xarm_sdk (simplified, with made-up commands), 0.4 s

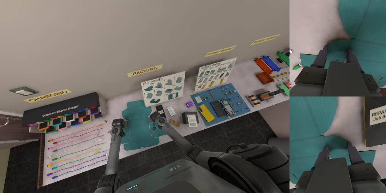R 305 -131 866, 1 5 -100, -18 -98 -5, 57. L 353 139 866, -1 -5 -100, -17 -98 5, 57. Base. Head -20 69. Camera 213 -19 1847, 34 -12 -93, -34 -94 0
right.set_servo_cartesian([304.9, -131.3, 865.9, -177.0, 0.2, -10.3])
right.set_gripper_position(512)
left.set_servo_cartesian([353.1, 139.4, 866.3, 177.1, 0.1, -9.8])
left.set_gripper_position(515)
base.move(0.0, 0.0, 0.0)
head.move(-20.1, 68.8)

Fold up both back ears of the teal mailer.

right.set_servo_cartesian([308.1, -115.6, 894.0, -176.9, 0.2, -10.2])
right.set_gripper_position(503)
left.set_servo_cartesian([350.5, 123.3, 893.8, 177.0, 0.1, -9.9])
left.set_gripper_position(506)
base.move(0.0, 0.1, 0.0)
